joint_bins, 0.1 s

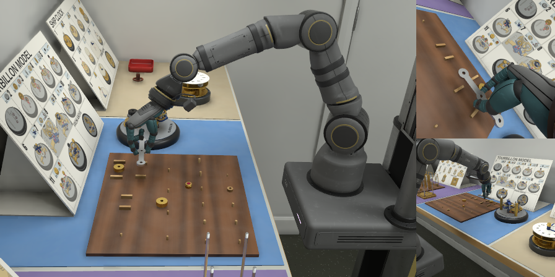R joints 24 21 29 95 8 32 -20, 567 61 916, -2 8 -100, 96 30 0, 7, tips 13 25 104, 13 53 105, 5 37 56. Torso joints 435. Base. Camera 509 1034 1477, -9 -88 -47, -100 6 6

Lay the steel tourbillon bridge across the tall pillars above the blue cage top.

139 124 128 126 136 136 117 0 128 128 128 128 128 128 128 128 127 128 128 128 128
